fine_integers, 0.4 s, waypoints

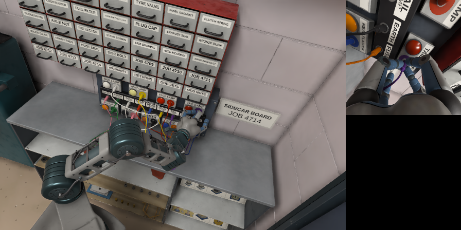R 684 -212 921, 98 -15 -11, 5 -33 94, 6, tips 0 -13 156, 20 0 158, 0 13 156, -54 0 166. Base. Camera -95 -232 1644, 70 12 -70, 31 -94 14
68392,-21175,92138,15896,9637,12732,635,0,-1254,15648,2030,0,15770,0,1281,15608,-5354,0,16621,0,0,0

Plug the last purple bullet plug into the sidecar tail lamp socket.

69053,-21161,92121,15887,9614,12901,0,0,1432,13878,1998,0,15757,0,-2772,12045,-5320,0,16621,0,0,-1
